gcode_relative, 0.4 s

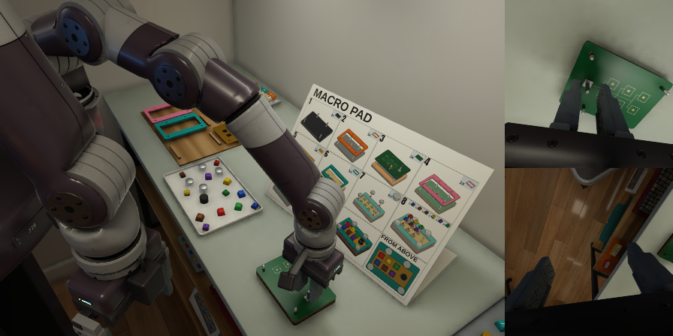R 327 -190 242, -1 0 -100, 30 95 0, 94. L 551 7 51, 1 2 -100, -79 61 0, 24. Base. Camera 501 -426 683, -10 77 -63, 99 12 -1

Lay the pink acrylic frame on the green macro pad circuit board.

T1 G91 G1 X-0.3 Y0.1 Z0.1
T2 G91 G1 X-49.1 Y69.9 Z20.7 A-0.2 B0.0 C-1.6 S23.5
